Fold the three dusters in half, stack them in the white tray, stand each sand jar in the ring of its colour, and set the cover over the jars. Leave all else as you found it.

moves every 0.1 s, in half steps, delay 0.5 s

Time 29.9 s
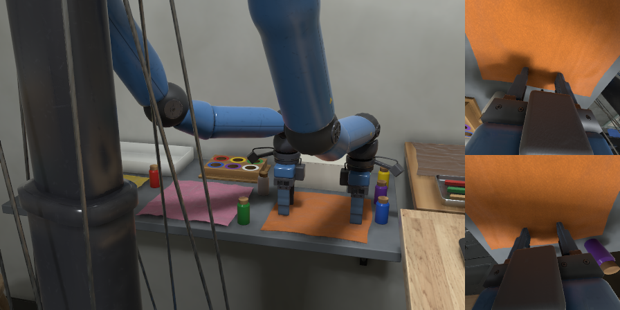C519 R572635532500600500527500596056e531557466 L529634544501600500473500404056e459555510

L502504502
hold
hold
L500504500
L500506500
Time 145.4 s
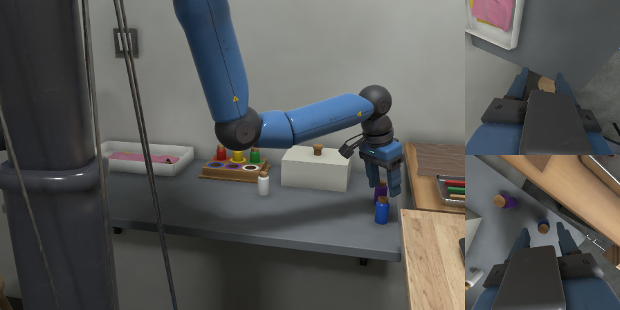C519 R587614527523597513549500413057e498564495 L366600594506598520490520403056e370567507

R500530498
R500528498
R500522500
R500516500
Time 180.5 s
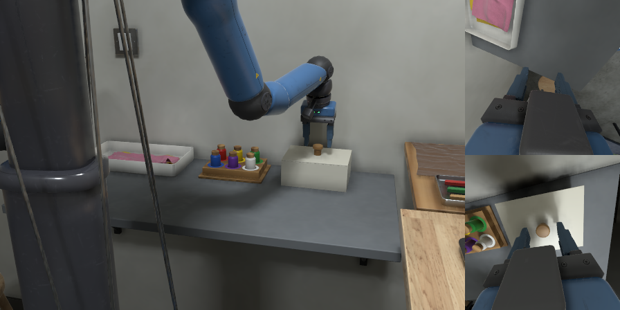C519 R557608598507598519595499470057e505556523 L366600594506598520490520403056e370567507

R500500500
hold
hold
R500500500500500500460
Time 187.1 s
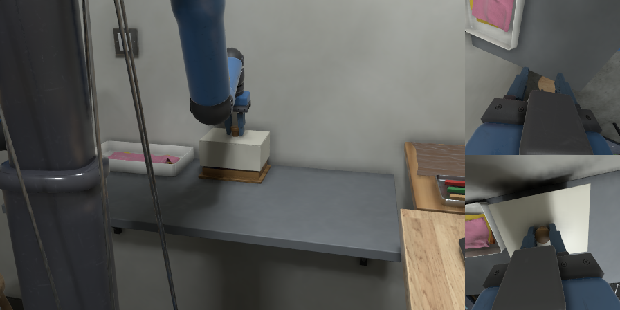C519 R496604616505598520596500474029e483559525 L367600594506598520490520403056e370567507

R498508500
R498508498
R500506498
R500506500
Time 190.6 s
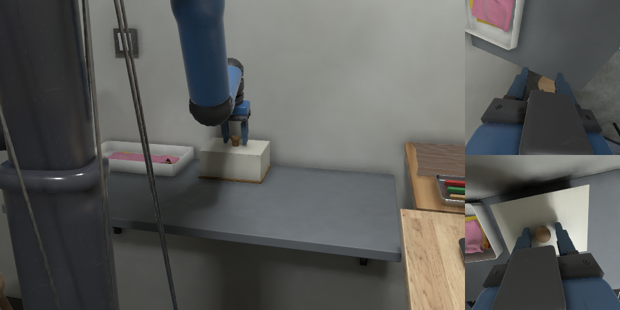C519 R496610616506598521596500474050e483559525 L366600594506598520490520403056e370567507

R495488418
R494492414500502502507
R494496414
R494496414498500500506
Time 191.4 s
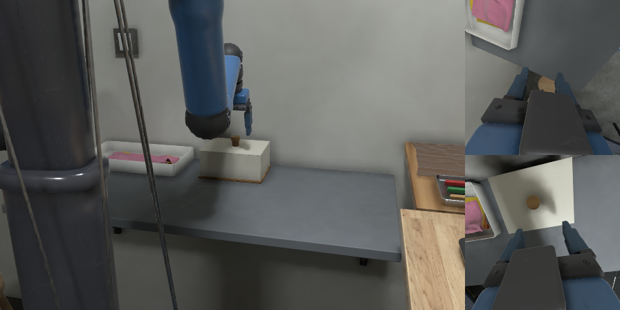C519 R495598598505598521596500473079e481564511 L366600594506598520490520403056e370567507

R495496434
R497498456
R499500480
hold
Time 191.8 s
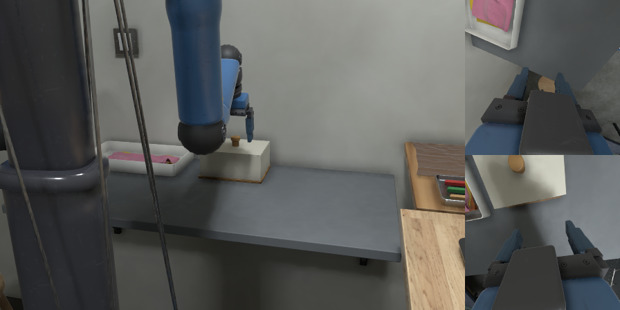C519 R494597579505598520596501473091e479567493 L366600594506598520490520403056e370567507

R500500500
hold
hold
hold
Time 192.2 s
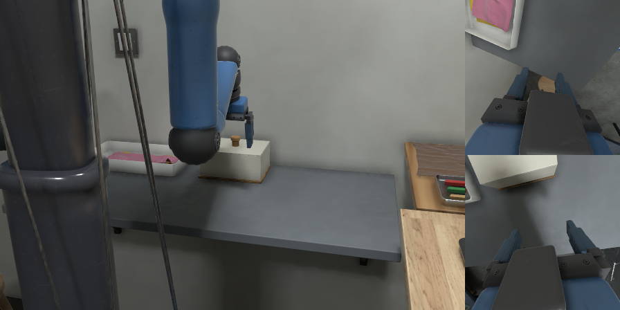C519 R493596565505598520596501472094e476566479 L366600594506598520490520403056e370567507

hold
hold
hold
hold
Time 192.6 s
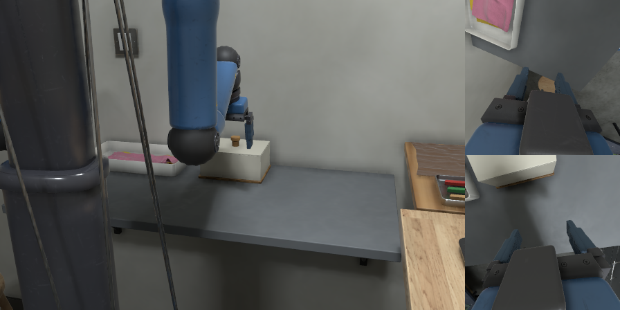C519 R493596564505598520596501472094e476566479 L367600594506598520490520403056e370567507

hold
hold
hold
hold
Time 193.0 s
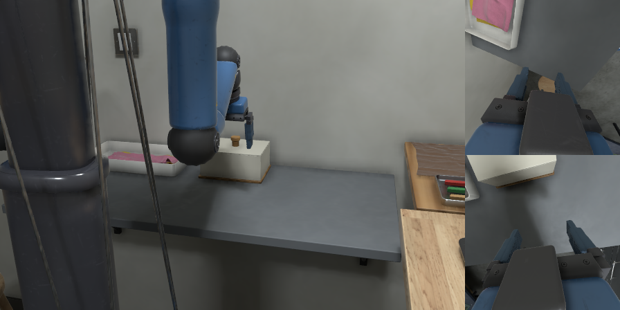C519 R493596564505598520596501472094e476566479 L366600594506598520490520403056e370567507

hold
hold
hold
hold
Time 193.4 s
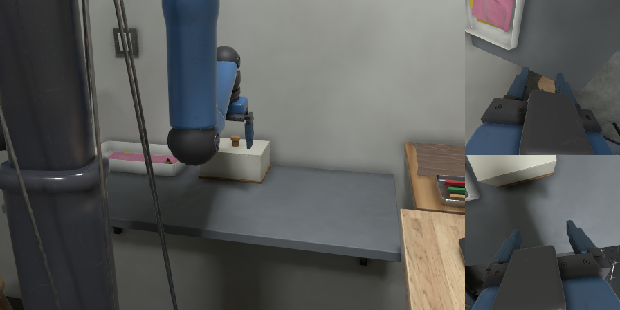C519 R493596564505598520596501472094e476566479 L366600594506598520490520403056e370567507

hold
hold
hold
hold
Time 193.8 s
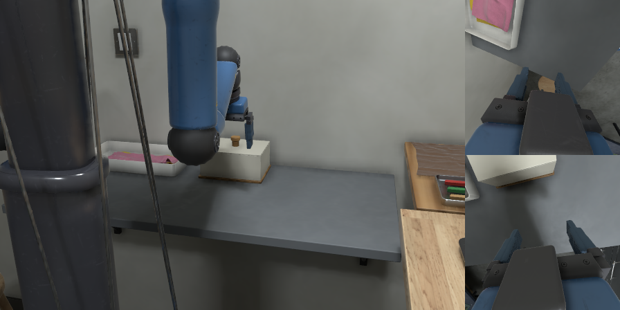C519 R493596564505598520596501472094e476566479 L366600594506598520490520403056e370567507

done
